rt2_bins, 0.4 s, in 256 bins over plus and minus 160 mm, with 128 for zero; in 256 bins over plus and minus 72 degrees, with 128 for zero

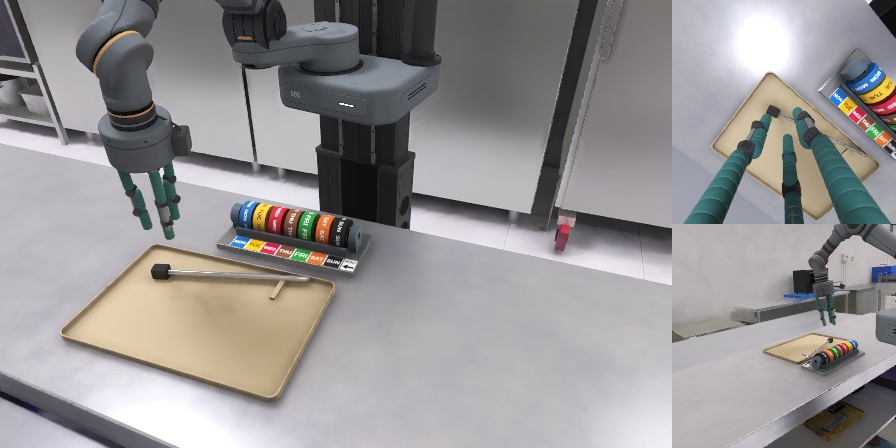R 565 -12 120, -9 -13 -99, -99 -8 10, 40. Base. Camera 991 624 592, -68 -46 -57, -54 84 -3

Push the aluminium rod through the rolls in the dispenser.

0 143 109 85 139 120 114 176 128 128 128
